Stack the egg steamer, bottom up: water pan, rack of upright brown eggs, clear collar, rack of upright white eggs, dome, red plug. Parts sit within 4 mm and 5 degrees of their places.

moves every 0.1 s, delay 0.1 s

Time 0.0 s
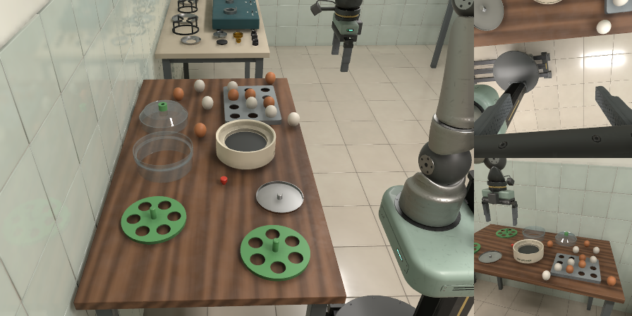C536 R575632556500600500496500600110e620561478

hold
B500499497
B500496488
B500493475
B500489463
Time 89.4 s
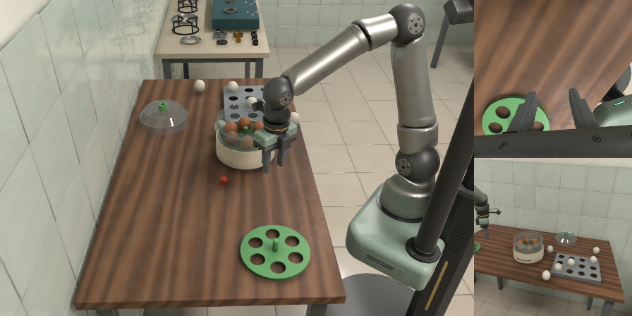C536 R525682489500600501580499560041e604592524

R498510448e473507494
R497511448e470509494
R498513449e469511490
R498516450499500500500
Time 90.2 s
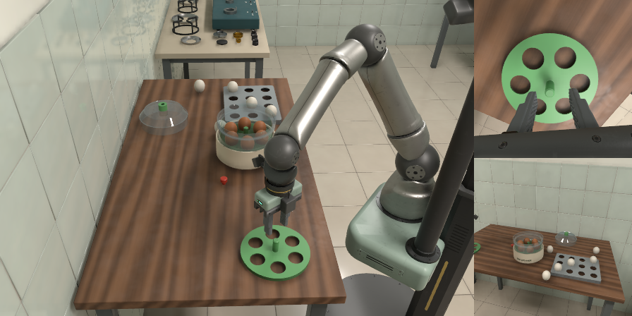C536 R525695449500600500580499560041e578601512

R500509497
hold
hold
hold
hold
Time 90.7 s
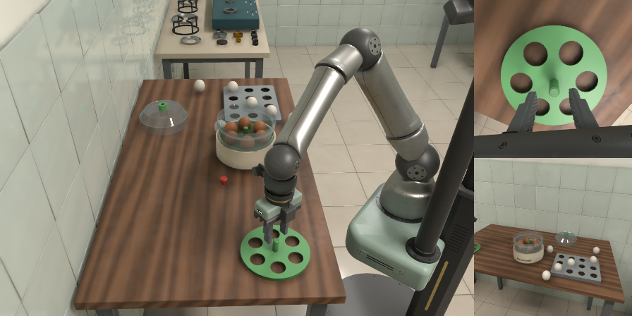C536 R525700446500600500580500560041e575602510

R500504501
R501509501
R501516501e492505502
R500520500e489507501
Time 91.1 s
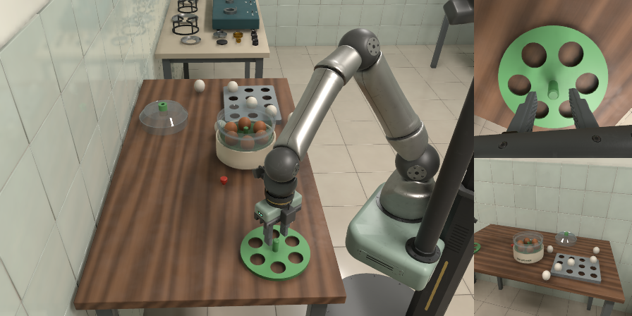C536 R525702446500600500580500560041e574603510

R500517500e491506500
R500511500
R500506500
hold
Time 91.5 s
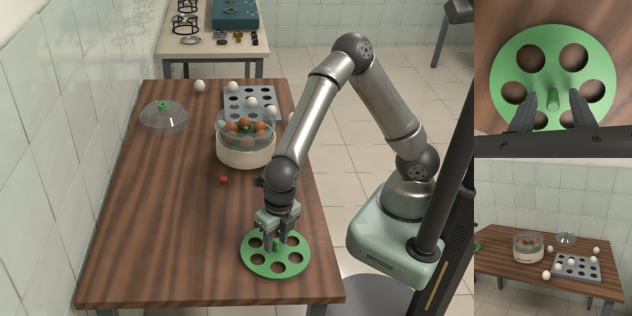C536 R525709446500600500580500560041e570605510

hold
R500499501500500500472
hold
R500500500
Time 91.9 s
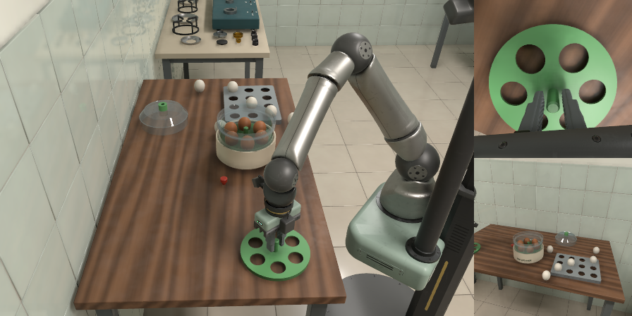C536 R525709446500600500580500560015e570605510

R500500500500500500497
R500500500
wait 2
R500493500500500500496
R500483500
R500469503
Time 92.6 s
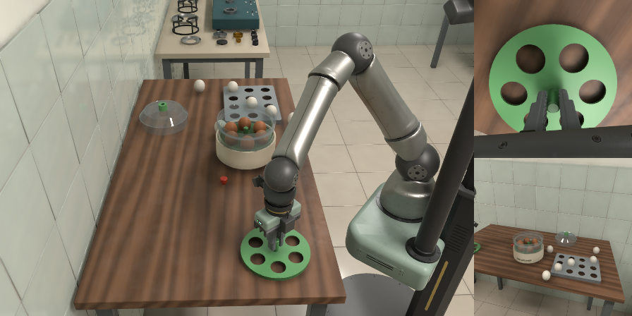C536 R525708446500600500580500560015e571605510

R499458508
R498453517e526486510
R496455524e527487512
R495460533e528488512
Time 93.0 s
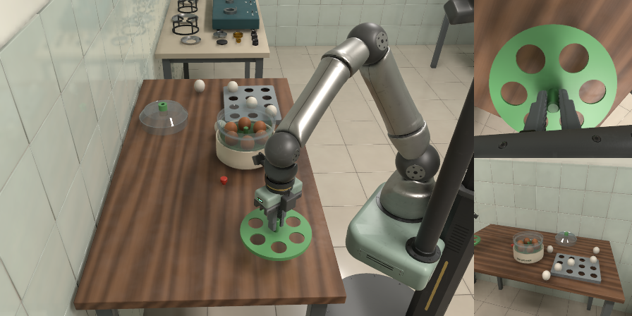C536 R524691450500600500580500560015e581599513

R495466539500499500500e527489511
R494473545e525492512
R494479548
R493485550
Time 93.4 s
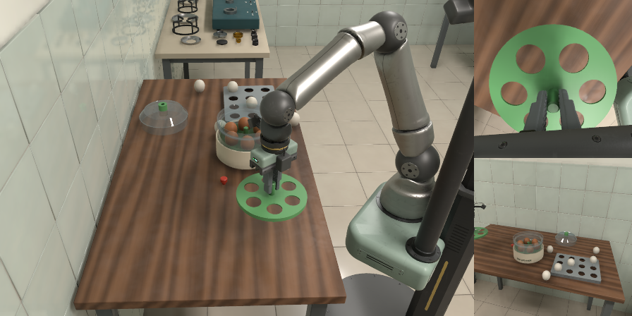C536 R522676467500600499579501561015e593594519

R493488551
R492491552e511500514
R493492553e508502517
R493493553e506503517
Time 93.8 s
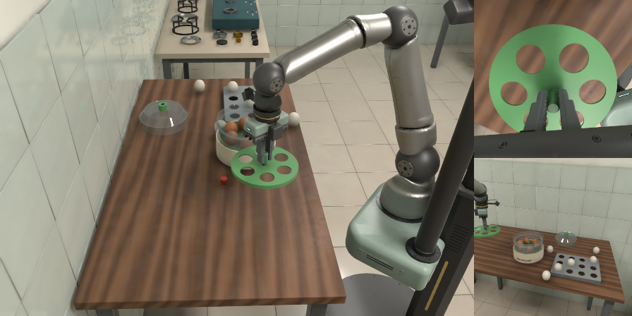C536 R518670489500600499579501561015e600593524

R493493552e504504517
R492494552501499500500e502506518
R492493553e500507519
R493494552e499508519
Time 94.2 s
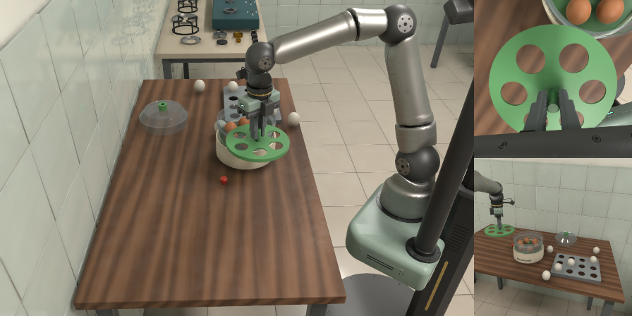C536 R514667510500600499579500561015e601595532

R493495552e498509520
R493497553e496511521
R493500552e495513522
R493506549
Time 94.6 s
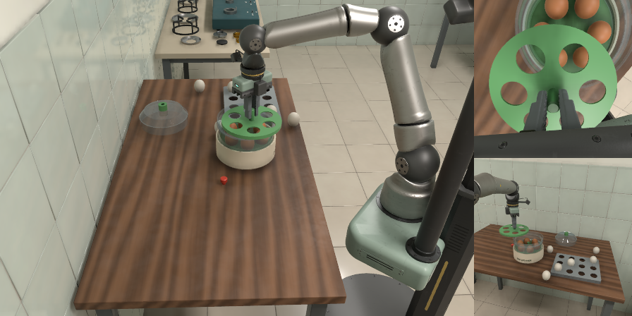C536 R510665536500600500579500562015e600599541

R494512544
R496514528
R498513512
R499508503
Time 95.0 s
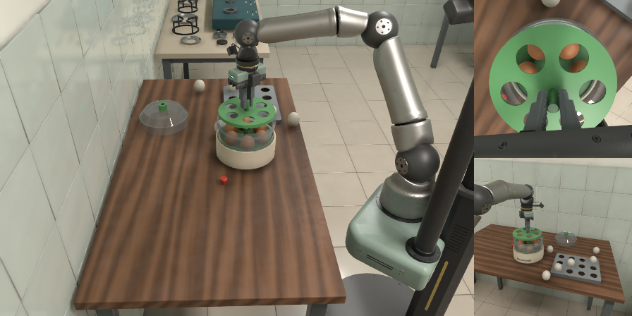C536 R507668554500600500579500562015e597605550

hold
hold
hold
hold
R501505499
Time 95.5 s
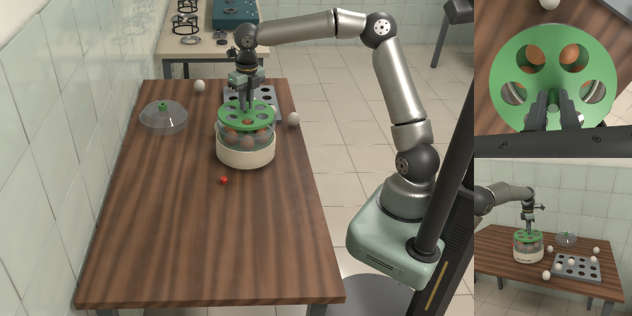C536 R507671555500600500579500562015e597606550

R501511499500499500500
R500512500
R500510500
R500508499
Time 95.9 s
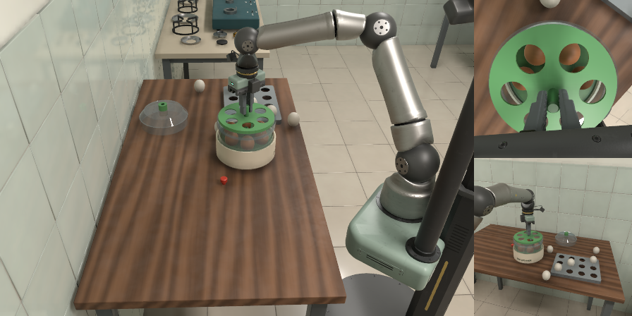C536 R507675555500600500578500562015e597606551

R500507500
R500505500
R500503500500500500516
hold
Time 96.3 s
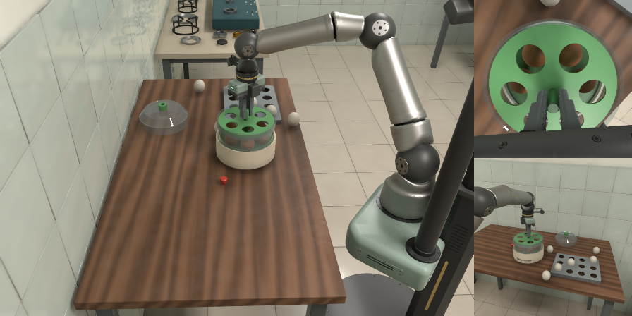C536 R507678555500600500578500562015e597606551

hold
hold
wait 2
R500493500e501501502
R500485501
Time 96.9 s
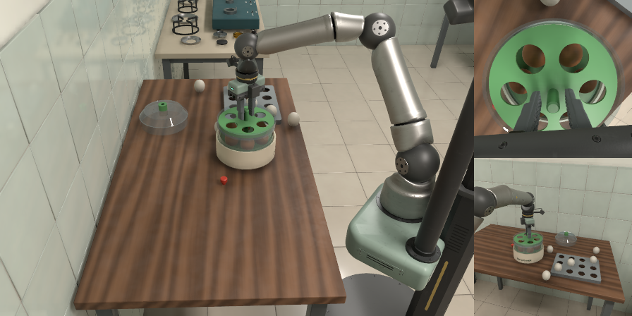C536 R507678555500600500578500562031e597606551

R498478504
R494475508500500500531
R485484521
R477495533500501500500
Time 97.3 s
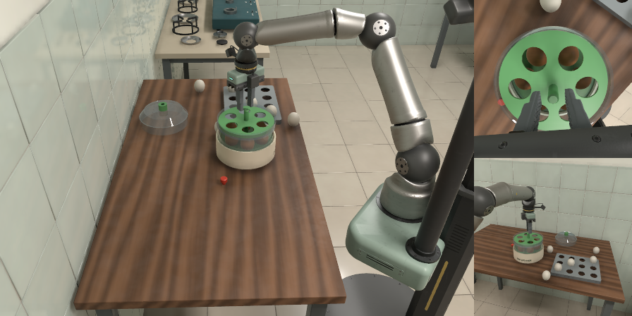C536 R506669557500600500578500562033e596606551

R476504535
R478508532e474526514
R477515533e473530514
R477523534500501500500
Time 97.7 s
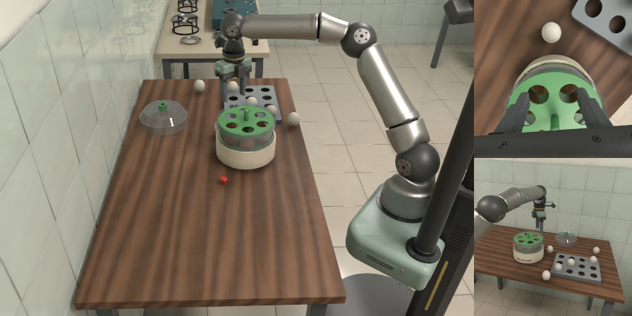C536 R496669571500600500579500562062e585616556

R480533529
R484541522
R490544515
R494542508
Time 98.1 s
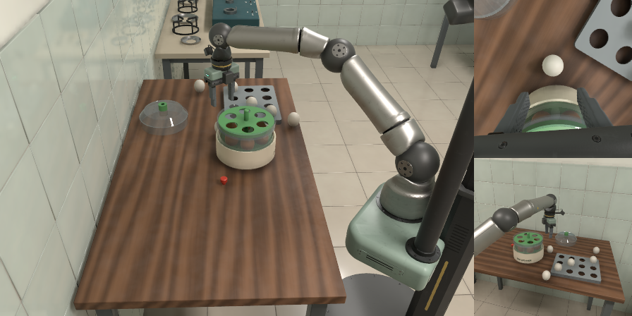C536 R487681582500600499579500561062e574630560

R498531504501501500500e500511509
R499519501
R500509500
hold
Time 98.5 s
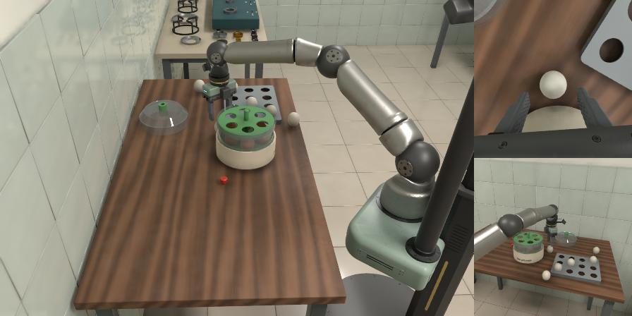C536 R485697586500600500580500560062e572635564

hold
hold
R500505500
R500510500
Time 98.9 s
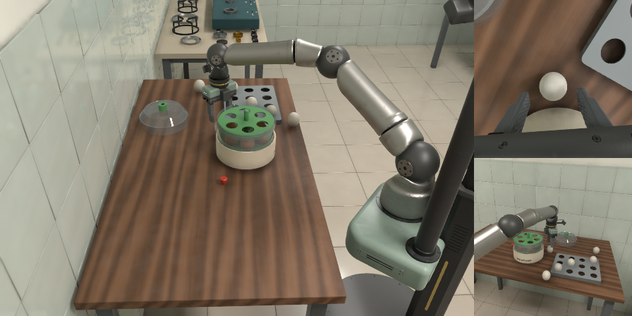C536 R485698586500600500580500560062e572635564

R500517500
R500522500
R500520500
R500513500
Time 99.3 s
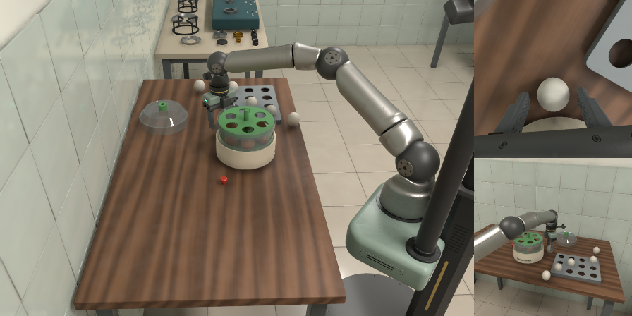C536 R485707586500600500580500560062e572637565

hold
hold
R500500500500500501480
hold
